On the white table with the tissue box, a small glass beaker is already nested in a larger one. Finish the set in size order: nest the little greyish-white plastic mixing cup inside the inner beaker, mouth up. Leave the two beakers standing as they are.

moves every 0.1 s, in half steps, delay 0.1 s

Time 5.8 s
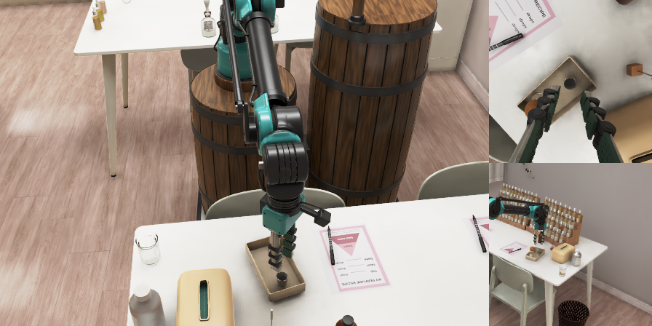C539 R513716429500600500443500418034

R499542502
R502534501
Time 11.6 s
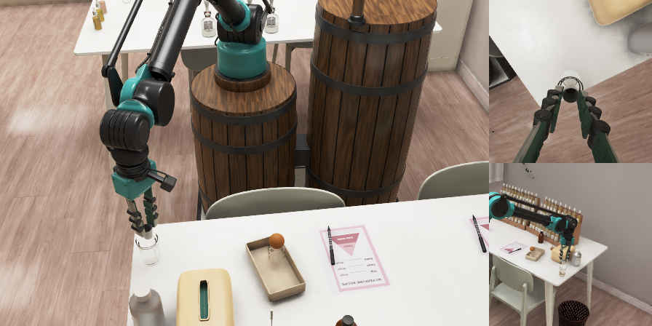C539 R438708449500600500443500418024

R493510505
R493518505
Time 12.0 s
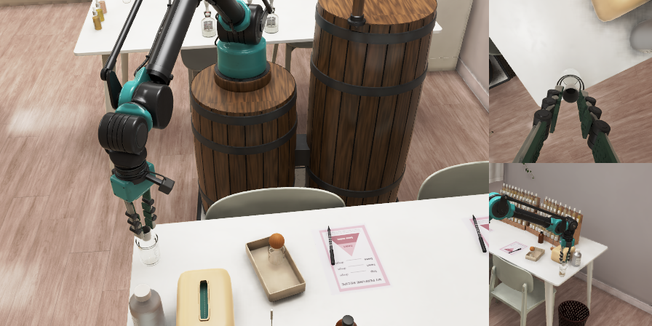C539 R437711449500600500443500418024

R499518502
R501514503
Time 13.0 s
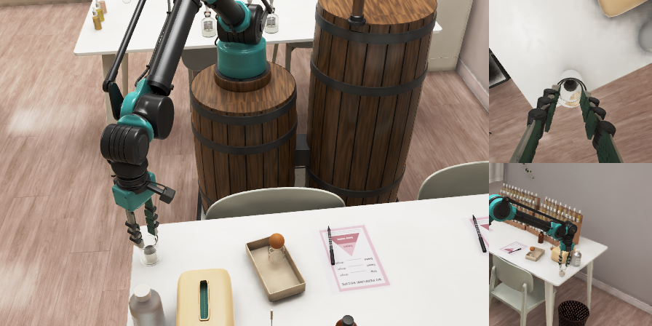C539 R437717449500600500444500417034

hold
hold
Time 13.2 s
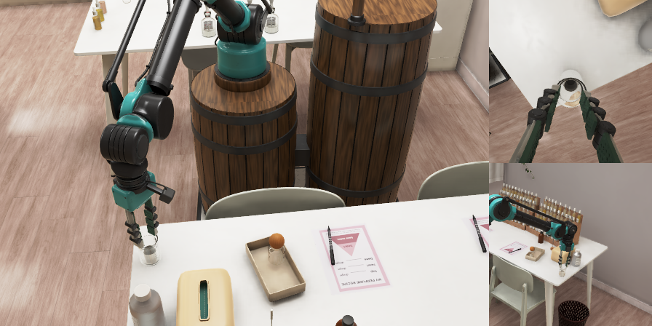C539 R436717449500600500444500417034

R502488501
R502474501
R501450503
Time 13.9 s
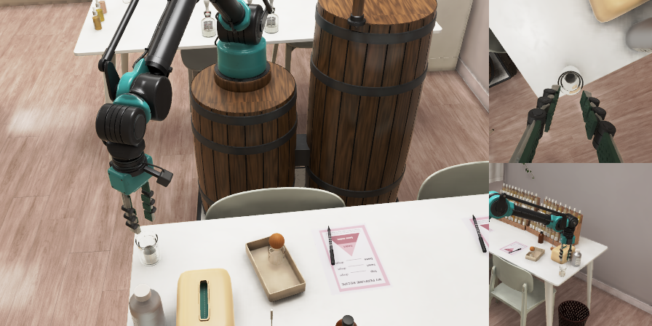C539 R437703449499600500444500417034

R501464503
R501482503
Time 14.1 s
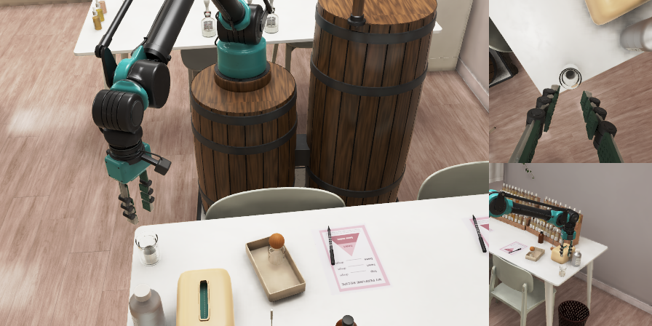C539 R437697449499600500444500417040

hold
hold
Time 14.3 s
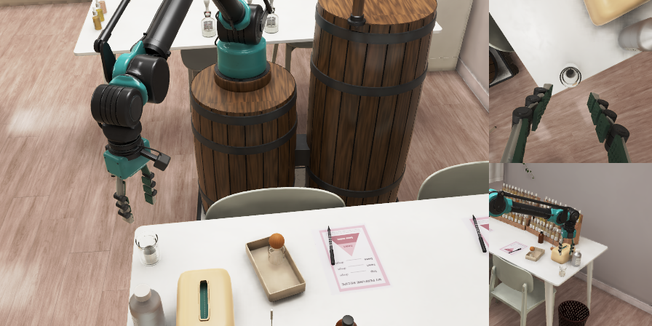C539 R437695450499600500444500417064

hold
hold
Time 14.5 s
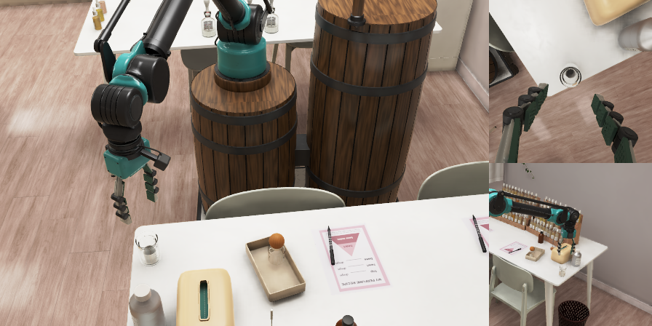C539 R437695450499600500444500417070

hold
hold
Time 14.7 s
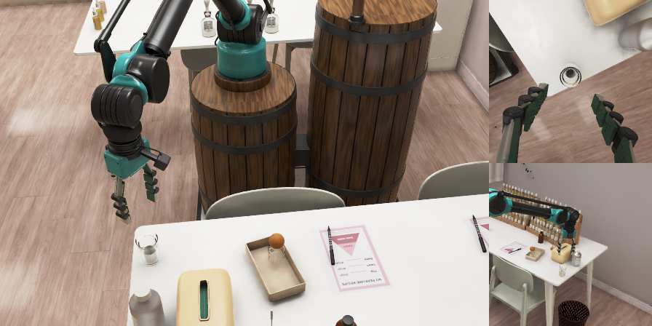C539 R437695450499600500444500417070

hold
hold
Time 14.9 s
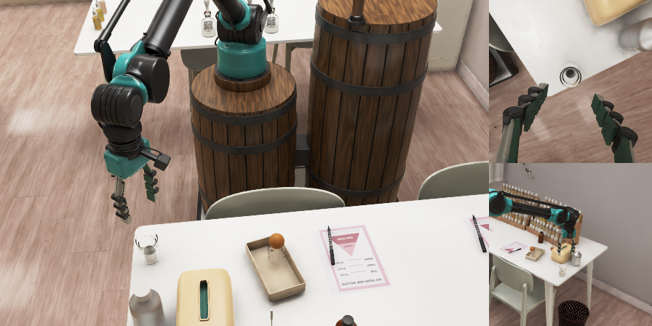C539 R437695450499600500444500417070

hold
hold
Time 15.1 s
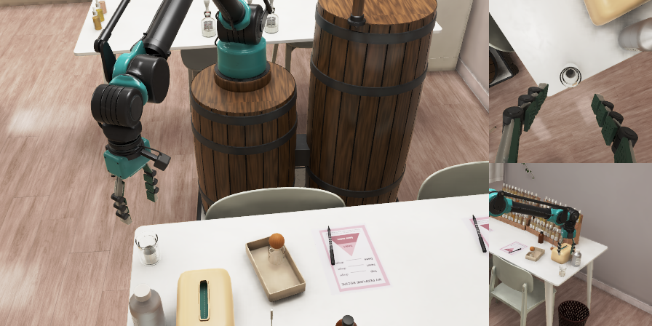C539 R437695450499600500444500417070

done
